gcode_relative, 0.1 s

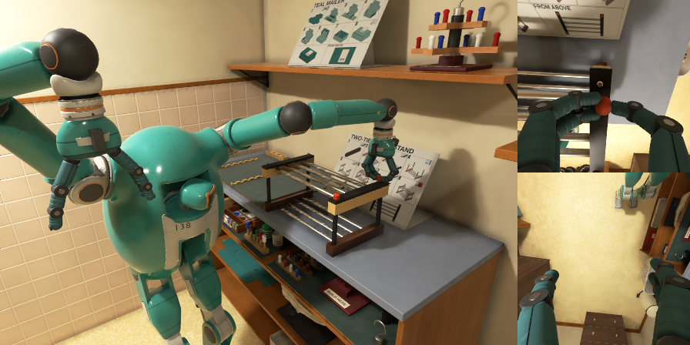R 400 -308 1252, 0 0 -100, -1 100 0, 126, tips 0 -75 146, 12 74 147, -12 74 147. L 469 520 1057, 1 2 -100, 98 -19 0, 10, tips 0 16 129, 12 -12 131, -12 -11 130. Base. Camera 941 -449 1485, -69 63 -36, 68 73 -4

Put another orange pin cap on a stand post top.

T2 G91 G1 X-0.3 Y6.4 Z-0.7 A0.0 B0.4 C0.0 S0.0
